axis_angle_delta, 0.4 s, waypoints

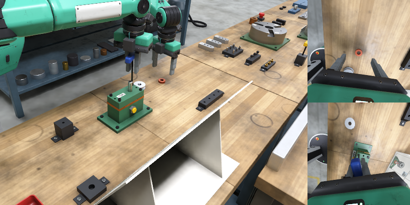R 591 197 159, 0 0 -100, 98 17 0, 17. L 604 419 67, 0 0 -100, 97 -23 0, 80. Camera 985 -468 580, -34 74 -58, 88 46 7

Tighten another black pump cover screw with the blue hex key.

right position: 0.0 0.0 0.8; rotation: -0.06 0.02 1.00 10.5; gripper: 0.0
left position: 0.0 0.0 0.0
